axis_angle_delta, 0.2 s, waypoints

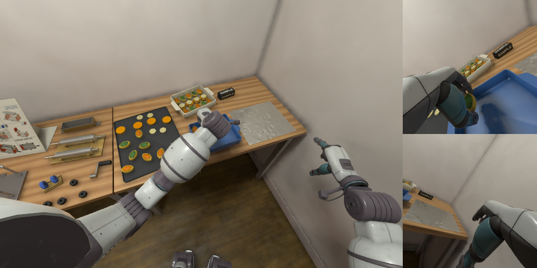R 516 -414 936, 56 -1 -83, 83 -2 56, 86, tips 21 -14 152, 22 130 153, 9 54 93. L 652 74 878, 17 10 -98, -84 -50 -19, 48, tips 21 -23 153, 34 -91 154, 9 -91 154. Base. Head 9 53. Camera 128 11 1518, 59 9 -80, 15 -99 0

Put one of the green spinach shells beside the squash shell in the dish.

right position: 0.0 0.0 0.0; gripper: 8.6; thumb: 0.0 0.0 0.0; index: 0.0 0.0 0.0; middle: 0.0 0.0 0.0
left position: 0.0 0.3 -2.2; rotation: -0.45 -0.33 0.83 0.1; gripper: 3.3; thumb: 0.0 -0.5 0.0; index: 0.0 0.2 0.0; middle: 0.0 0.3 -0.1
base: 0.0 0.0 0.0
